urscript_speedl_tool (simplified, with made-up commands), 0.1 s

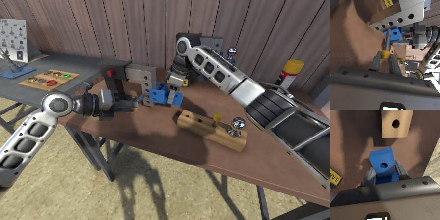R 30 323 463, -21 98 7, -29 0 -96, 51. L -113 299 365, 74 46 50, 62 -76 -21, 22. Base. Camera 418, 0 65 76, 100 0 0

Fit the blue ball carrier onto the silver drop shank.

right: speedl(in_tool([-0.083, -0.003, 0.016, 0.01, 0.01, 0.06]), a=5)
right: rq_move(160)
left: speedl(in_tool([0.000, 0.000, 0.000, 0.00, 0.00, 0.00]), a=5)
left: rq_move(225)
set_base([0.000, 0.000, 0.00])
